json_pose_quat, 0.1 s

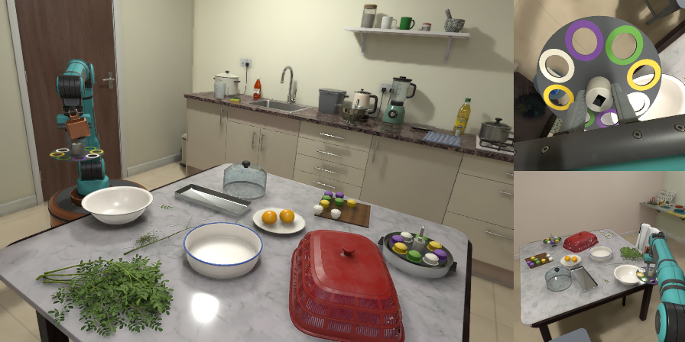R 605 478 236, 0 0 -100, -72 70 0, 35. Base. Camera 1576 1514 654, -90 -28 -34, -33 94 9
{"arm": {"position": [0.605, 0.478, 0.236], "rotation": [0.003, -0.390, 0.921, 0.001], "gripper": 0.035}, "base": [0.000, 0.000, 0.000]}

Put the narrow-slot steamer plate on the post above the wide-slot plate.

{"arm": {"gripper": 0.029}, "base": [-0.043, 0.010, -0.006]}
